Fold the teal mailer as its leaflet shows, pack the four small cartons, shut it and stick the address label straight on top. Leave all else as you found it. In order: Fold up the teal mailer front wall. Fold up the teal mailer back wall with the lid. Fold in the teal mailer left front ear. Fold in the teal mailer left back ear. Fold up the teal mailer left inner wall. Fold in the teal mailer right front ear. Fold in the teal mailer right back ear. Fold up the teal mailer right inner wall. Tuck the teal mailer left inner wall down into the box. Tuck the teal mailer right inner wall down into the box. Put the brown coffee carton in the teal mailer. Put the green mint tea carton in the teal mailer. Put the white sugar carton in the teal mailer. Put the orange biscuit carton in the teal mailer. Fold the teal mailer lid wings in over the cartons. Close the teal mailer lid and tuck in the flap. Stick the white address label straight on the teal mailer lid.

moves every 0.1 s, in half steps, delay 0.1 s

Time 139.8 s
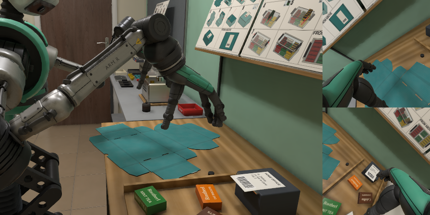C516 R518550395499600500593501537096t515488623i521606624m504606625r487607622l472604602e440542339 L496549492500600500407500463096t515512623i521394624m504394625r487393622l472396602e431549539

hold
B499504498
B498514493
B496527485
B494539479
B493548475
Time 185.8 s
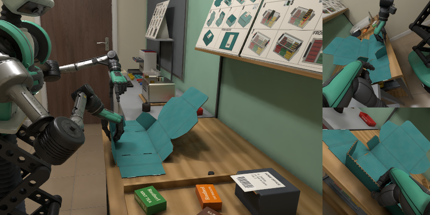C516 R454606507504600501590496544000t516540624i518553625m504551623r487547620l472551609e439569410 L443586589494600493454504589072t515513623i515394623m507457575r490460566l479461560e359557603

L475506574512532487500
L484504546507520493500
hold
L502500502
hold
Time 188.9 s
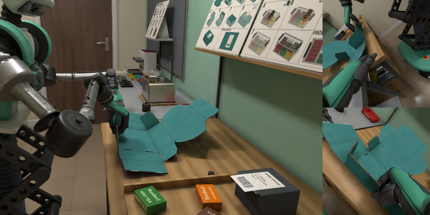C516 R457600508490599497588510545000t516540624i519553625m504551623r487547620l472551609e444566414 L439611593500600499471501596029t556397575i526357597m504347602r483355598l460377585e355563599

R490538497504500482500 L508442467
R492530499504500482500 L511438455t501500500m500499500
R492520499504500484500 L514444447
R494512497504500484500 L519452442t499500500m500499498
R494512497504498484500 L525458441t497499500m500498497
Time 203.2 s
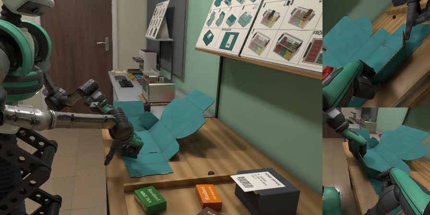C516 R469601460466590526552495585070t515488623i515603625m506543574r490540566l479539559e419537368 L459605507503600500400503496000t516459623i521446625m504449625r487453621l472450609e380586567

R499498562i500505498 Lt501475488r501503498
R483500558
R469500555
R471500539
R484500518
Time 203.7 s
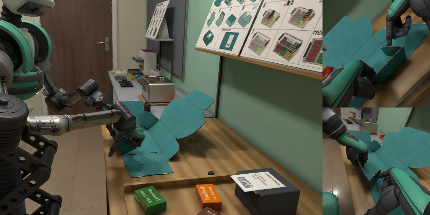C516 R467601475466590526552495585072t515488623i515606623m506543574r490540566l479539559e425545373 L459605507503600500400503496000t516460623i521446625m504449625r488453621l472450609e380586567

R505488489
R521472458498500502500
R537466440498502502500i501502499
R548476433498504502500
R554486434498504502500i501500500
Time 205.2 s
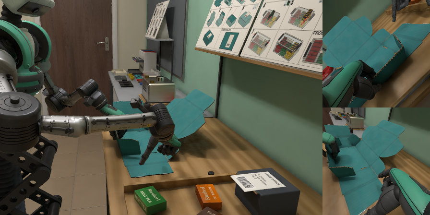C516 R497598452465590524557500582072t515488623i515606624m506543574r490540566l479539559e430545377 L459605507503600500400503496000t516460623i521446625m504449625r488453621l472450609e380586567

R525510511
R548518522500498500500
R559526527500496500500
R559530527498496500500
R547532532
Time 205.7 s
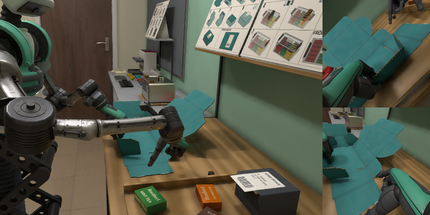C516 R505601455464590524556500583072t515488623i515606624m506543574r490540566l479539559e437550385 L459605507503600500400503496000t515460623i520446625m504449625r487453621l472450609e380586567

R532532540500498498500
R506530549
R486522553
R469496537
R458470515
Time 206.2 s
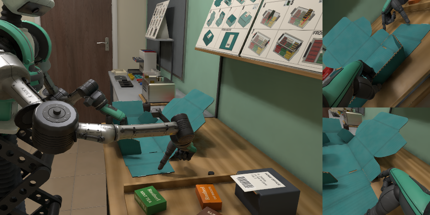C516 R510609466464590523555500584072t515488623i514606624m506543574r490540566l479539559e443555396 L459605507503600500400503496000t515460623i520445625m504449625r488453620l472450609e380586567

R449458502
R443464503i502500500e475476453
R444470514 Lt499475489
R448476528
R459482543i501500500
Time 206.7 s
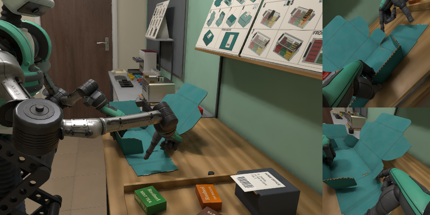C516 R498601469465591523555500583072t515488623i515606623m506543574r490540566l479539559e437551386 L459605507503600500400503495000t515460623i520445625m504450625r488454620l472450609e380586567

R472490553
R485498563
R498506564
R517514560i501501500
R530518550
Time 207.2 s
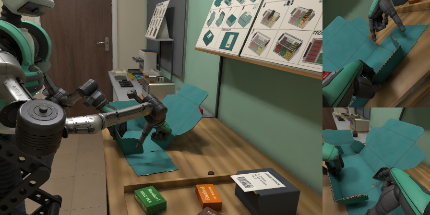C516 R491599482464591523555500584071t515488623i516605624m506543574r490540566l479539559e439553389 L459605507503600500400503495000t515460623i520445625m504450625r488454620l472450609e380586567

R523516531498500500500
R507504507i500499500
R486480478i499499500
R471462452i499498500
R467456436i499498500
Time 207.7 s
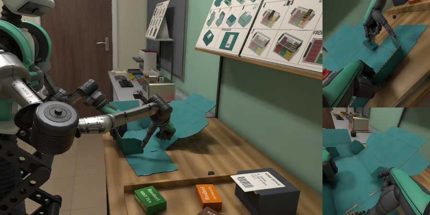C516 R494600488464591523555501584071t515488623i516604624m506543574r490540566l479539559e442554394 L459605507503600500400503495000t515460624i520445625m504450625r488454620l472450609e380586567

R472458430500498500500i499500500
R472462428500490496500i500502500
R470464428499480490500i500503500
R468466428497472488500 Lt498475488m501508496r501502499
R472470426496468485500
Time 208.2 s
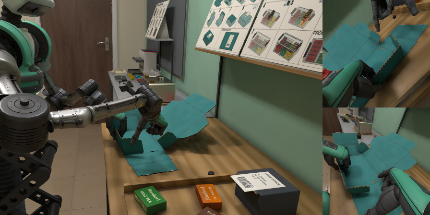C516 R486589470467592520550498587071t515488623i515605624m506543574r490540566l479539559e433546379 L459605507503600500400503495000t515460624i520445625m504450625r488454620l472450609e380586567

R485480422496466483500e472458466
R500492417496466483500
R510500417496466483500
R514506417498466484500
R516506417498466484500
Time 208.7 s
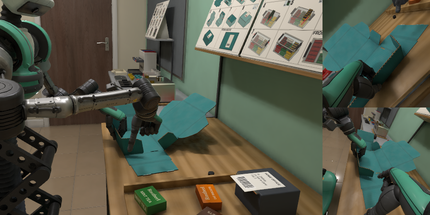C516 R484585450477597509522496597071t515488623i515604624m506543574r490540566l479539559e426537371 L459605507503600500400503495000t515460623i520445625m505450625r488454620l472450609e380586567

R518506416496468483500
R516508417496468481500
R516508417496468481500
R516508417496466481500
R515506423496468483500
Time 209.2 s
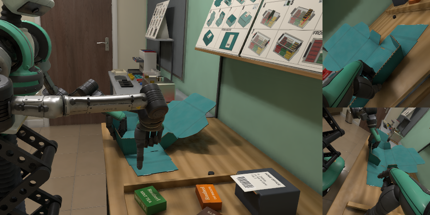C516 R489587428492600503493497600071t515488623i515604624m506543574r490540566l479539559e423534369 L459605507503600500400503495000t515460623i520445625m505450625r488454620l472450609e380586567

R510504451495480489500
R504502480
hold
hold
hold
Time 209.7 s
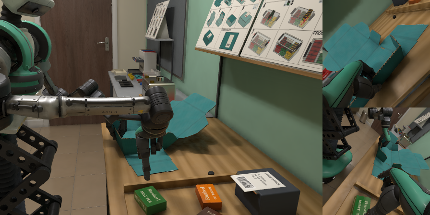C516 R491588417500600500478500598071t515488623i515604624m506543574r490540566l479539559e422533368 L459605507503600500400503495000t515460623i520445625m505450625r488454620l472450609e380586567

hold
Rt511507502i501506498m500500503
Rt542531500i503517492m499506524r500499510l500500502
Rt560562484i508531481m497543550r497519544l498504525
Rt547585464i509530479m498596533r492568552l489532544
Rt504588452i508525479m499602503r492600523l485571532
Rt483560465m501570478l484579502
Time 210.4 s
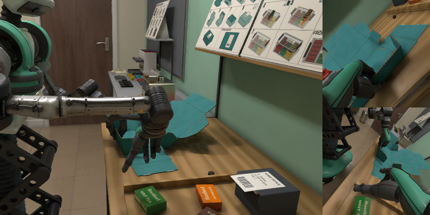C516 R491588417499600500478500598048t575542611i522629611m503582625r488556609l478542584e422533368 L459605507503600500400503495000t515460623i520445625m505450625r488454620l472450609e380586567

Rt479531481r499541482l487553484 Lt498476489m500507497
Rt492509494m501507493r501511491
R500502500t494503499r500508493l498506494
R495522493t497502499r500506494l499502497 L504498500499506508500
R489548487500502500500i501503496l500500499 L510484503498512514500
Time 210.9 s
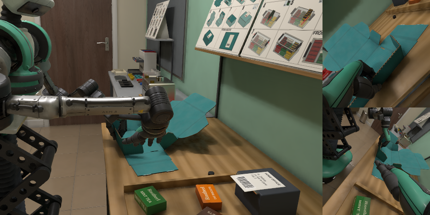C516 R491588417499600500478500598029t559602575i526640601m504653602r483639603l461622587e422533368 L459605507503600500400503495000t515460624i520445625m504450625r488454620l472450609e380586567

R488566484t498501500 L516470504496514518500
R489568487500502500500t498501500r500499500l500499501 L516462502496510520500
R492568497500502500500t499500500r500499500l499502497 L516460502495506522500
R493568507500504500500r500499500l499503496 L518458502497502522500
R493560525r500504494 L520456504497502522500
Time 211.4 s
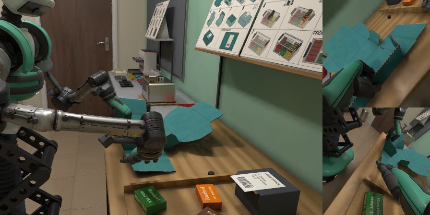C516 R488603414499600500480500598028t555604574i526640601m505653602r483640603l461619590e421535368 L462599507487599498401487504000t515460624i520445625m504450625r489455620l472450609e390584565

R489546541t501500500 L522458505497502522500
R492526537 L516470504498500516500
L506486501499500508500
R498500502500502500500 L500498500
Rt501500500
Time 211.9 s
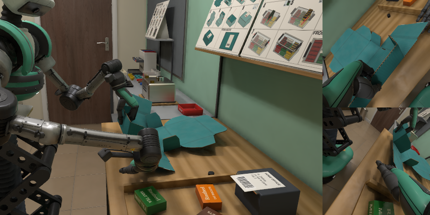C516 R487614421499600500481500598028t556604574i526640601m505653602r483642601l460620588e421540370 L465590508472596496404473505000t515459623i520445625m504449626r488454620l472450609e400580560

hold
hold
Rt497501500
Rt496501500
Rt497501500 L498500500
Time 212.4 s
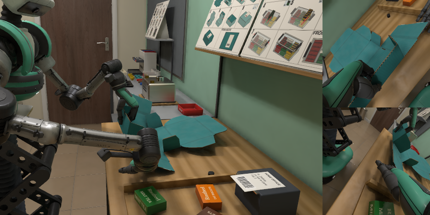C516 R486614421499600500482500598028t556604574i526640601m505653602r483642601l460620588e421540370 L465590508473596496404473505000t515459623i520445625m504449626r488454620l472450609e400580560

Rt501500500
hold
hold
R515500508500494500500e517508512 L492512497501498492500
R529498513500490500500 L487524494502494484500
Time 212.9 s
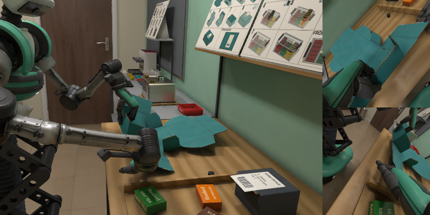C516 R486614421499600500482500598028t556604574i526640601m505653602r483642601l460621588e421540370 L465590508473596496404473505000t515459623i520445625m504449626r488454620l472450609e400580560

R524494517 L484534496502496482500
R508494515 L484536498504498482500
R496488514 L482538498504500480500
R492478515m499500500 L484538496502500480500
R491460523 L486540496502500480500
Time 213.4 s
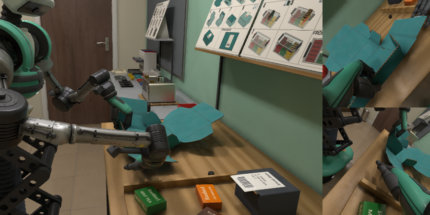C516 R490612425499600500477500597028t556604574i526640601m505653602r483642601l460621588e425542373 L462599507490599498401490502000t515460624i520445625m504449626r488454620l472450609e390584564

R490444533 L488538499502500480500e461504524
R487438545m500501499 L492530499504500482500
R486442553 L494520499504500484500
R485450559 L494514499502500486500
R488460565m500502498 L494514499502500486500
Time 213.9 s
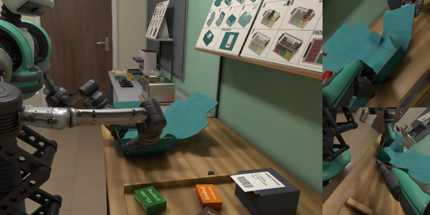C516 R487598435500600499478501597027t556604574i526640601m504652603r483642601l460621588e425539371 L460606507507600501400507502000t515460624i520445625m504450625r489455619l472450609e381585569

R496466570m500502497 L494514499504500484500
R503470573 L494514499504500484500
R507478575m500503497 L494514499504500484500
R507488577m499503497 L494514499502500486500
R507500577 L496514502501500492500
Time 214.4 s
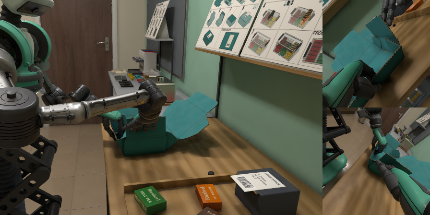C516 R486591453499600500477500597028t556604574i526640601m505654602r483642601l460621588e431543377 L459606506522597504402522502000t515460624i520445625m504450625r489455619l472450609e375585572

R505508577m499503496e534520540
R495520574m499502497
R488526567 L502512502
R489520543
R497506512m499500499
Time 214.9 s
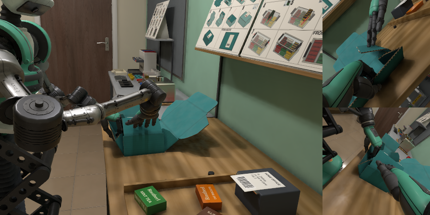C516 R485594471499600500478500597029t556604574i526640601m504655600r483642601l460621588e438549386 L459606506525597504403525502000t515460624i520445625m504449625r489455619l472450609e373585572

R506484464m499500500
R513464425l500499501
R517456403m501500500r500499500l500502497 Lm500508496r499500500
R518458399m501499501r499503496
R520460398m501499501
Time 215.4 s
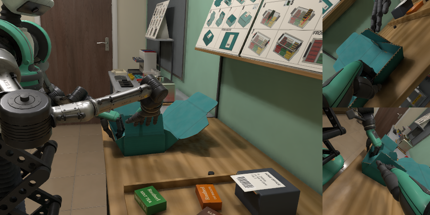C516 R487587457500600500478500597029t556604574i526640601m503655600r483640603l461620589e435545381 L459606506525597504403525502000t515460624i520445625m503450625r488455619l472450609e373585572

R522460400m501499502 Lt498476489m501506497
R530460403
R535462411
R527474445
R513490479
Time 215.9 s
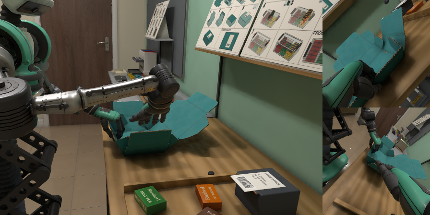C516 R494578435500600500477500597028t556604574i526641601m505654602r482642601l461621588e430537374 L459606506525597504403525502000t515460624i520445625m503450625r487455620l472450609e373585572

hold
hold
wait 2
R504502500
hold
hold
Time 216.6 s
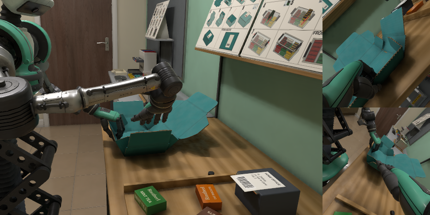C516 R495577432499600500478500597028t556604574i526641601m505654602r482642601l461621588e430537374 L459606506525597504403525502000t515460624i520445625m503450625r487455620l472450609e373585572

hold
Rt503498501i500501498r500501499l500499500
Rt518481511i498493506m500493506 Lt497476488
Rt521453530i496481516m499483514r501495504l501500500
Rt501425544i495471520m499471519r503479515l504496504
Rt458409541i497478513m500463517r504474517l508491508
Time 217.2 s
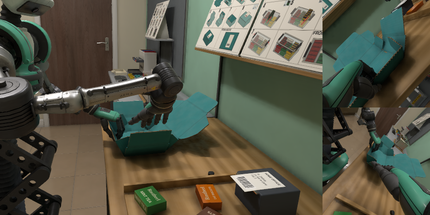C516 R495577432499600500478500597036t571588585i524631609m504646608r483641602l461618591e430537375 L459606506525597504403525502000t515460623i520445625m503450625r487455620l472450609e373585572

Rt441425523i498483508m500473510r504475513l509488510
Rt457457506m500484504
Rt481479497m500493501r501490503l503495504
Rt493492498
R503500508t493504500i500491501m500494500r500493501l501497502
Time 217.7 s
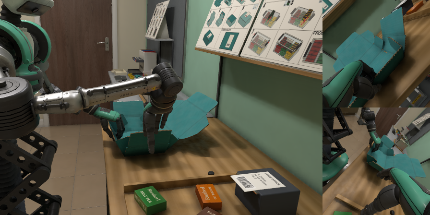C516 R495577432499600500478500597096t522492624i521606624m504609625r487610621l471605601e430537375 L459606506525597504403525502000t515460623i520445625m503450625r487455620l472450609e373585572

R507498529t494511501i500486502m500489500r500490500l501493504
R512496550t497513501i500485501m500488500r500488500l501490505e526508521
R513496560t499510500i500487500m500488500r500489500l501490504
R515496562t500506500i500490500m500488500r500488500l501490503
R515496560500502498500i500489500m500488500r500488500l500490502
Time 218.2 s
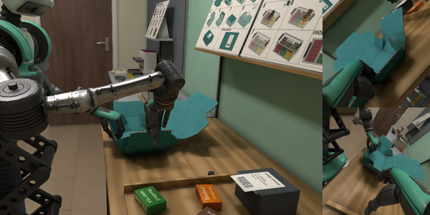C516 R497576440499600499477500597076t515501626i521589626m504595625r488595622l472594608e435539378 L459606506525597504403525502000t515460623i520445625m503450625r487455620l472450609e373585572

R515496560t500502498i500488500m500488500r500488500l500488501 Lt497477489
R513496560500502500500t500507500i500489500m500488500r500488500l500487500
R513496560t500511500i500495500m500489500r500489500
R515496560t500511500i500497500m500495500r500495500l500496500
R515496560t500510500m500496500r500496500l500499500
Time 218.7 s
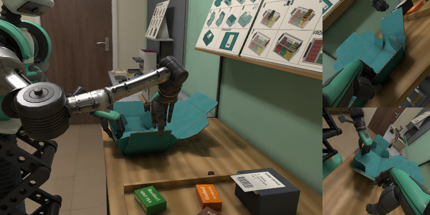C516 R500575456499600499479501598050t515510625i521573626m504576625r488577622l473576609e442542387 L459606506525597504403525502000t515460623i520445625m503450625r487455620l472450609e373585572

R513496560500502500500t500501500i500498500
R513494560t501508499i500494499m500495499
R513496560t500503500i501500500m500499500
R515496560t500508499i500498500m500498500e524496539
R515496560500502498500t499501500i500503500m500502500
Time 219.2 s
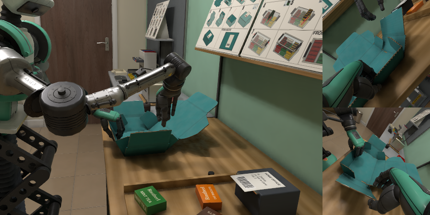C516 R503574471499600499480501598034t516521624i521569625m504571625r488573622l473575609e450544398 L459606506525597504403525502000t515460623i520445625m503450625r487455620l472450609e373585572

R515496560i500502500m500501500
R513496560
R512504554t500499500
R508526531
R505550511
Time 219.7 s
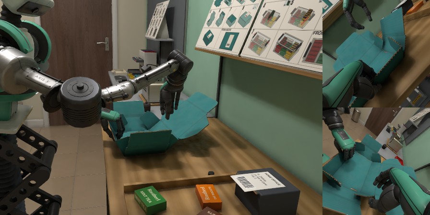C516 R507573487500600499480501598035t515522624i521572625m504572625r488573622l473575609e455543410 L459606506525597504403525502000t515460623i520445625m503450625r487455620l472450609e373585572

R502562500
R500562500
R500562500
R500560502
R502560502
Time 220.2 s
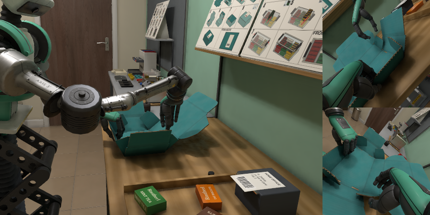C516 R507588488500600499480501598035t515522624i521572625m504572625r488573622l473575609e453549411 L459606506525597504403525502000t515460623i520445625m503450625r487455620l472450609e373585572

R502554502
R500532502
hold
hold
R502500502t500501500i500499500m500499500r500499500l500499500
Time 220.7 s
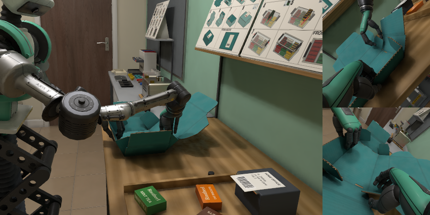C516 R507598488500600499480501598035t515522624i521572625m504572625r488573622l473575609e452552412 L459606506525597504403525502000t515460623i520445625m503450625r487455620l472450609e373585572

R502502504t500505500i500495500m500495500r500495500l500495500
R499500506r500495500
R499500506i500495500m500495500r500495500l500495500
R499500506t500504500i500495500m500495500r500495500l500495500
R499500506i500495500m500495500r500495500l500495500e502494498
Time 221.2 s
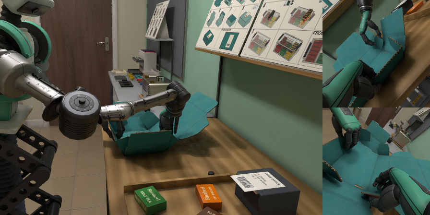C516 R506598489500600499480501598026t515526624i521567625m504567625r488568622l473570609e452552412 L459606506525597504403525502000t515460623i520445625m503450625r487455620l472450609e373585572

R499500506t500504500i500495500m500495500r500495500l500495500
R500500504t500504500i500495500m500495500r500495500l500495500
R499502506t500504500i500495500m500495500r500495500l500495500
Rt500504500i500495500m500495500r500495500l500495500
Rt500504500i500495500m500495500r500495500l500495500
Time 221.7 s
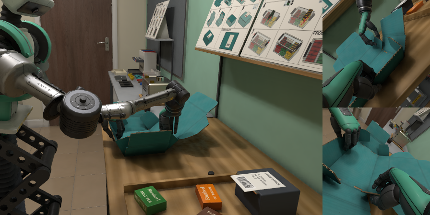C516 R506598491500600499480501598014t515531624i521560625m504559625r488560622l472562609e452552412 L459606506525597504403525502000t515460623i520445625m503450625r487455620l472450609e373586572

R502500502t500505500i500495500m500495500r500495500l500495500
Rt500505500i500494500m500495500r500495500l500495500 Lt496477489i500515493m502506498r501501500
Rt500505499i500497499m500499500r500498499l500494500
Rt501516494i499493496m500497498r500496498
Rt503526488i499489494m500495496r501494498 Li499514494r500502499
